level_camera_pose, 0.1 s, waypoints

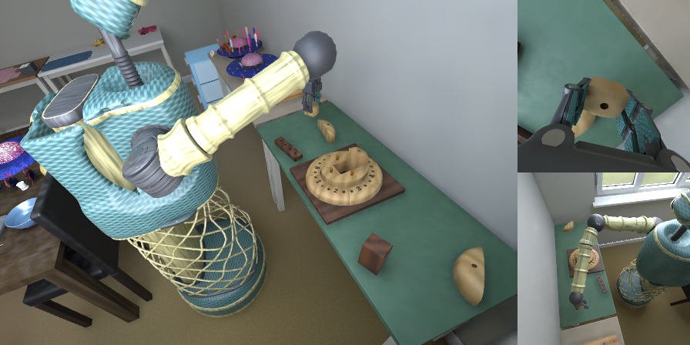R 161 702 1125, 0 100 1, 69 -1 73, 52. Base. Camera 803, -11 71 70, 99 15 0
R540676531500600501569499573052 B500500500

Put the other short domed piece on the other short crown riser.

R541665508500600501592500539043
